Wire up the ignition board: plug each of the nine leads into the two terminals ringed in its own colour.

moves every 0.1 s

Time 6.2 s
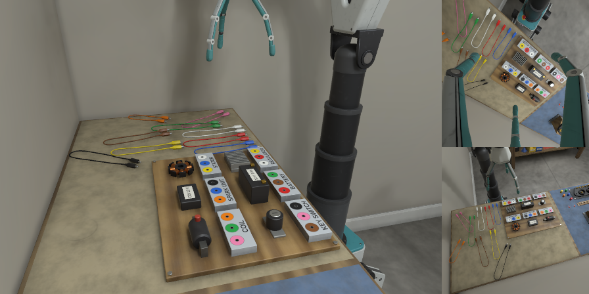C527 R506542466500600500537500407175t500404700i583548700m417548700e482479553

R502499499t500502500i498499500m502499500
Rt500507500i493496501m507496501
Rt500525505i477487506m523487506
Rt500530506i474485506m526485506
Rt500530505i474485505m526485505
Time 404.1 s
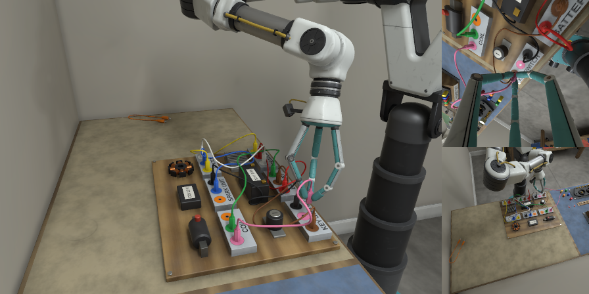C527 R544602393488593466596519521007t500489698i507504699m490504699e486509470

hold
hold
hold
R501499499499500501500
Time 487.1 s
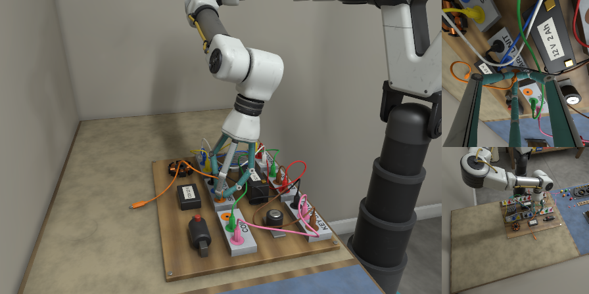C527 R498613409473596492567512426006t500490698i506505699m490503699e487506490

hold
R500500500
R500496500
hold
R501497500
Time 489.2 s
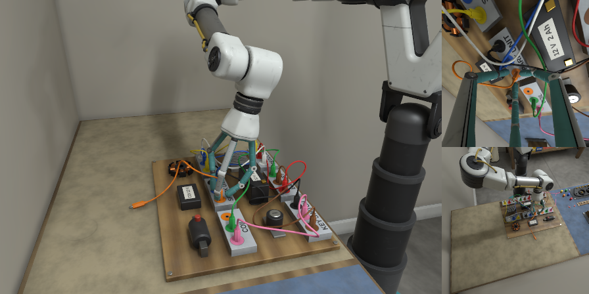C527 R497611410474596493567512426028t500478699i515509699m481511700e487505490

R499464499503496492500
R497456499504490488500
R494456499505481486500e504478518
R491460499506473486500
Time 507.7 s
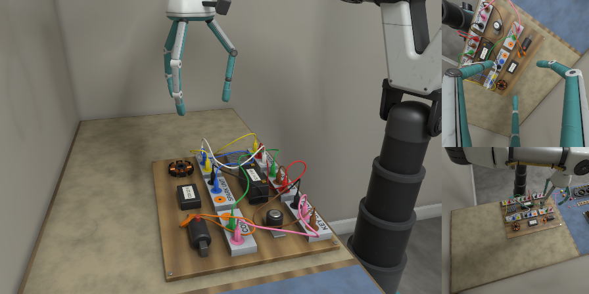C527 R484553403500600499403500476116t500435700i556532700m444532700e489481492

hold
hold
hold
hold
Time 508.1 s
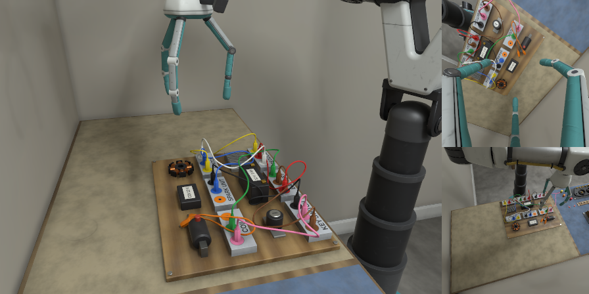C527 R483553403500600499403499476125t500431700i560534700m441534700e489481492

R500509496500507500500t500505500i496498500m504498500e500500501
R499518492499514501500t500510500i491495500m509495500e499503498
R497528489498524501500t500511500i490495500m510494500
R497532487498532502500t500511500i490494500m510494500
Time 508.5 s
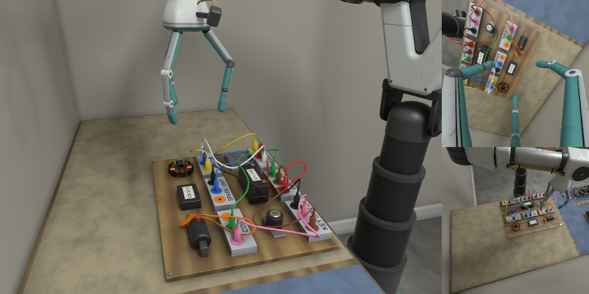C527 R482559401499600498400499493104t500442700i551530700m449529700e489481491

R496533487497537502500t500511500i490494500m510494500
R497531487497539502500t500511500i490494500m510494500
R497530488497540503500t500512500i490494500m510494500
R498528488498540503500t500512500i490494500m510494500
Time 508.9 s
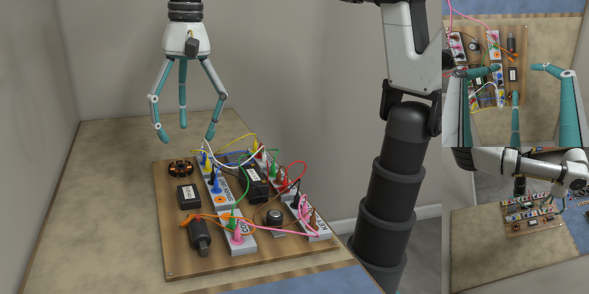C527 R480570397495600497407497537075t500456700i539522700m462522700e488485487

R498529489498540504500t500512500i490494500m511494500
R498528489498540504500t500512500i489494500m511494500e497508486
R499529490498540504500t500513500i489494500m511494500e498506484
R499530490499540504500t500502499i498499499m502499499e498507481
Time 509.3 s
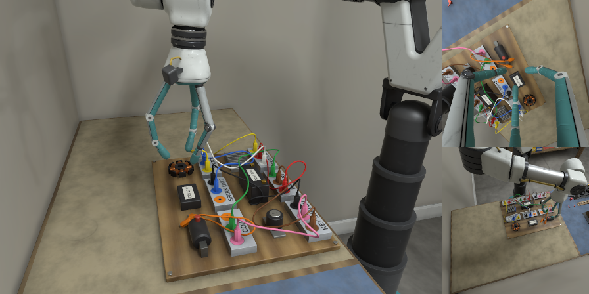C527 R479578394491600498429495570048t500470700i527516700m473515700e487487482

R499534491499540504500t500506498i492495498m508495498
R499536491500539504500t500503500i497498500m502499500
R499540492500533504500t500504501m503498501
R500543494500526503500t500500501i499499500m501499500
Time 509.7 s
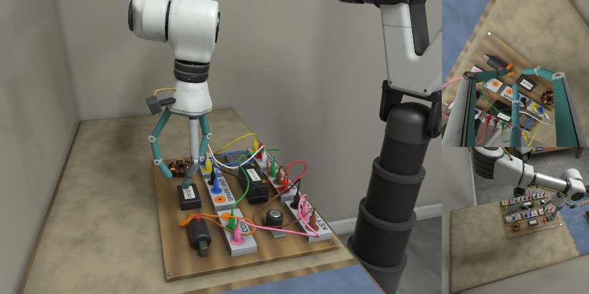C527 R478590391487599503465493593038t500475699i522513699m478513699e486492474

R500541496500516502500t500506499i492495498m509495498
R501536498t500501500i499499500m501500500
R501528499t500499500i501501501
R502521500
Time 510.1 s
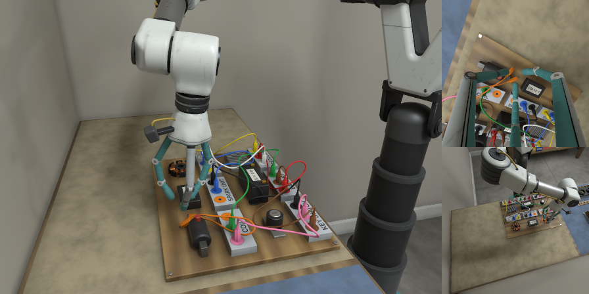C527 R477604390486599505479492597034t500476699i520512699m480512699e486498469

R502512500
hold
hold
hold
hold
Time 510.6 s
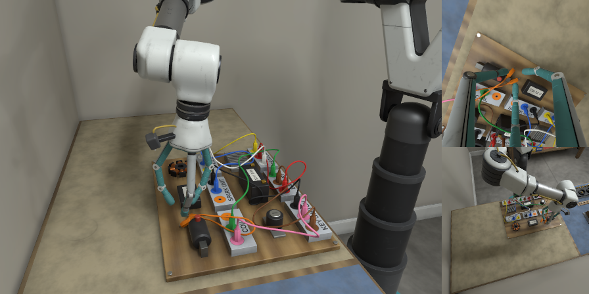C527 R477606390486599505479492597036t500475699i521512700m479512699e486500469

Rt500503500i496498500m501499500
hold
Rt500502500
hold
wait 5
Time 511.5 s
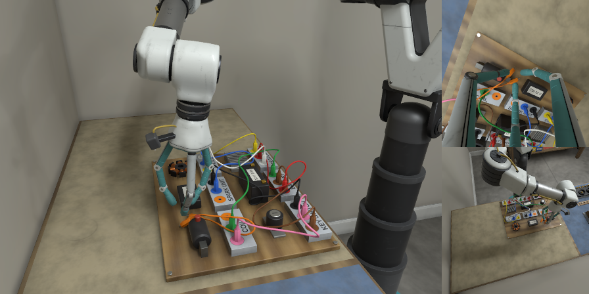C527 R477606390486599505479492597030t500478699i517510700m480511699e486500469

R502506499500501500500
R502513498
R503519498
R502520498
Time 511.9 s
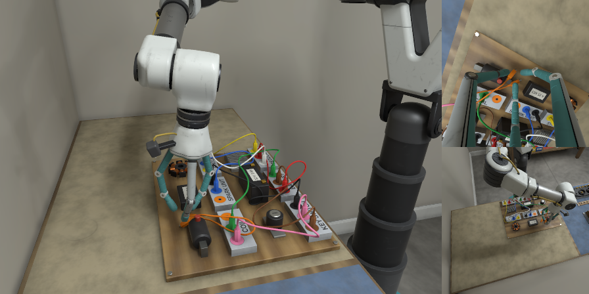C527 R478611390486599505479492598030t500478699i517510700m480511699e486502468

R502518499
R502514500
R502509500
R502506500
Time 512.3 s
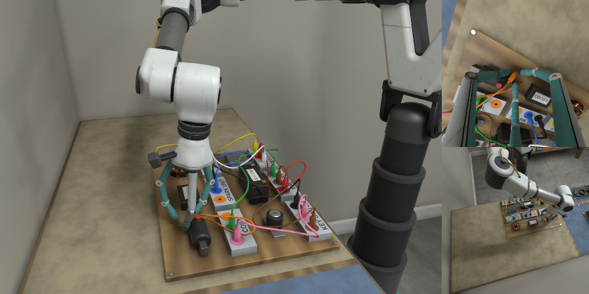C527 R478615390486599505479492598030t500478699i517510700m480511699e486505467

hold
hold
hold
hold
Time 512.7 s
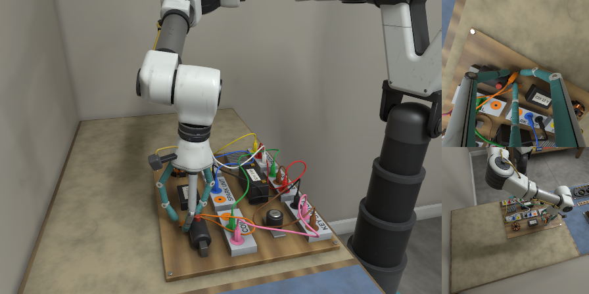C527 R478616390486599505479492598030t500478699i517510700m480511699e486506467

Rt500503501m503498501
hold
Rt500503501m503498501
Rt500505500m505497500
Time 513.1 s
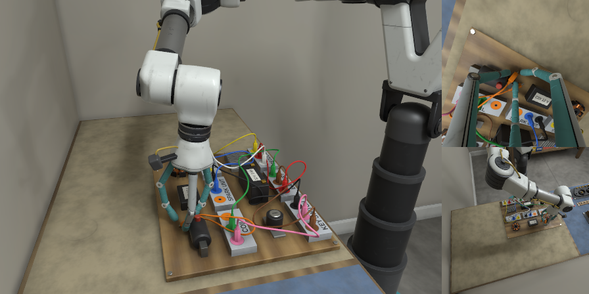C527 R478616390486599505479493598026t500481701i517510700m483510701e486506467

Rt500505499
Rt500506499m505497499
Rt500506499m506496499
Rm506495498
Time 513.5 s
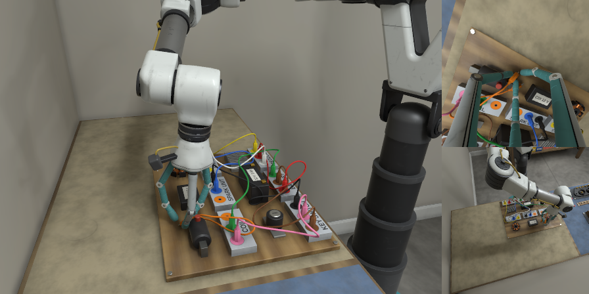C527 R478616390486599505479493598018t500488700i517510700m488508700e486506467

Rt500505500m506495498
Rm506493497
Rt500505499
Rt500505498m505492498
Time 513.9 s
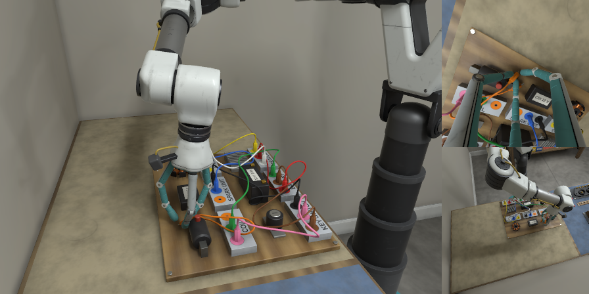C527 R478616390486599505479493598016t500489700i517510700m489507700e486506467

Rt500503498m504491498
hold
R501495499t500502498
R502489499
